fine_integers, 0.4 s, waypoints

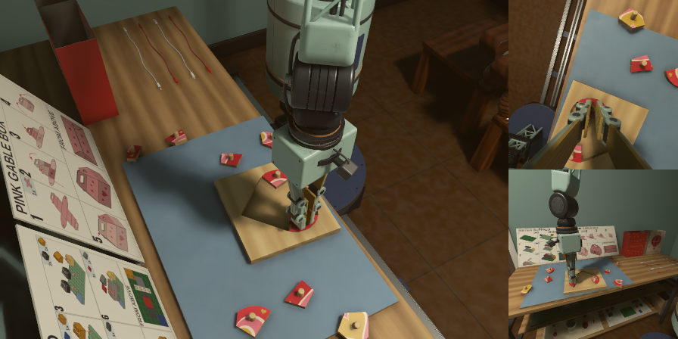R 532 -369 54, 0 0 -100, 16 -99 0, 10. Base. Camera 966 -705 827, -58 30 -76, 46 89 0
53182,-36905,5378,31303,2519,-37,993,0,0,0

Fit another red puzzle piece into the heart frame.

53189,-36931,5244,31288,2529,2,2537,-1,0,0
